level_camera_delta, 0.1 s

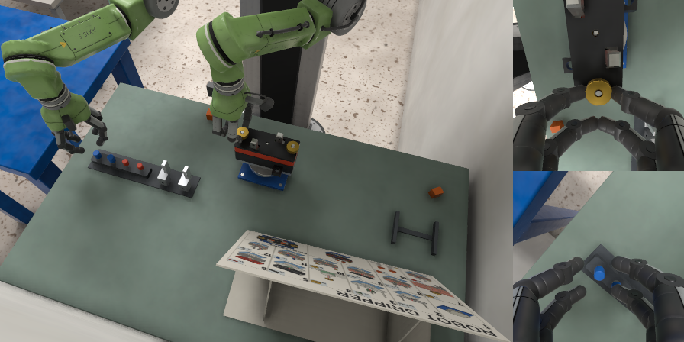R -416 724 485, 0 100 0, 88 0 47, 29, tips 19 -23 146, 18 22 146, -18 22 147, -18 -23 147. L -54 673 478, 1 100 0, -37 1 -93, 22, tips 19 19 146, 18 -19 146, -18 -6 141, -18 6 141. Base. Camera 1603, 0 88 48, 100 1 0

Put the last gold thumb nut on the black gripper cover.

R500500500500500500501t500500500i500500500m500500500r500500500 L507501508500558500485t500484494i500522491m500507497r500493497 B500500500
